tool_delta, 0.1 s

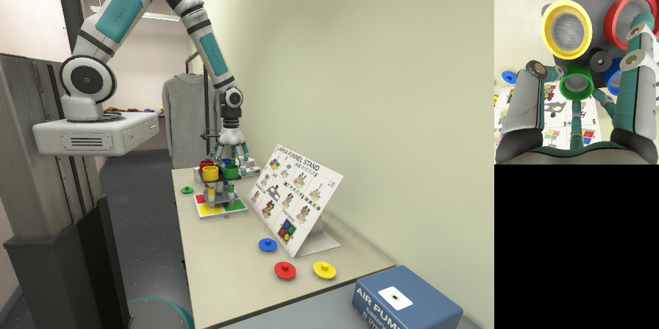R -56 288 833, 0 100 0, 68 0 74, 59, tips 0 -37 147, 104 -34 137, 21 31 147, -22 30 147, -98 -32 141. Base. Camera 473, 1 32 95, 100 -2 0

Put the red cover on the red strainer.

R495497479500500500508t500495500i504499497m502502500r499502500l494498496 B500500500
